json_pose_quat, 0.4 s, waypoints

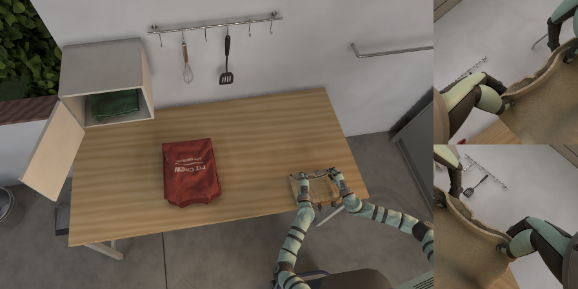R 638 -69 917, 77 22 -60, 62 0 79, 1, tips 14 33 104, 17 47 105, 5 46 104. L 636 69 916, 77 -20 -61, -62 0 -79, 0, tips 14 -35 103, 18 -47 105, 4 -47 104. Base. Camera 145 582 2335, 46 -7 -89, -15 -99 0
{"right": {"position": [0.638, -0.069, 0.917], "rotation": [0.238, 0.597, 0.667, 0.376], "gripper": 0.001, "thumb": [0.014, 0.033, 0.104], "index": [0.017, 0.047, 0.105], "middle": [0.005, 0.046, 0.104]}, "left": {"position": [0.636, 0.069, 0.916], "rotation": [0.244, -0.603, 0.663, -0.371], "gripper": 0.000, "thumb": [0.014, -0.035, 0.103], "index": [0.018, -0.047, 0.105], "middle": [0.004, -0.047, 0.104]}, "base": [0.000, 0.000, 0.000]}

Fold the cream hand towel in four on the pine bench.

{"right": {"position": [0.619, -0.072, 0.916], "rotation": [0.263, 0.582, 0.657, 0.399], "gripper": 0.000, "thumb": [0.018, 0.066, 0.084], "index": [0.016, 0.024, 0.093], "middle": [0.004, 0.037, 0.099]}, "left": {"position": [0.614, 0.066, 0.915], "rotation": [0.270, -0.588, 0.654, -0.393], "thumb": [0.018, -0.065, 0.085], "index": [0.016, -0.025, 0.093], "middle": [0.004, -0.038, 0.099]}}
